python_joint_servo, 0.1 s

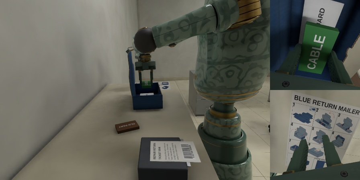R joints 66 47 -62 99 113 -122 59, 485 -265 138, 0 0 -100, 49 -87 0, 28. L joints 82 7 -92 91 116 -119 44, 409 4 108, -3 17 -98, -99 -16 0, 49. Torso joints 358. Base. Camera 270 866 349, 22 -93 -30, -97 -21 -7
right.servo_j([1.157, 0.817, -1.082, 1.732, 1.969, -2.125, 1.022])
right.gripper.move(0.028)
left.servo_j([1.423, 0.123, -1.612, 1.592, 2.030, -2.073, 0.777])
left.gripper.move(0.049)
torso.move(0.358)
base.move(0.000, 0.000, 0.000)

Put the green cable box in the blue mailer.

right.servo_j([1.157, 0.817, -1.082, 1.731, 1.969, -2.125, 1.021])
left.servo_j([1.381, 0.118, -1.617, 1.565, 1.975, -2.051, 0.747])
left.gripper.move(0.045)
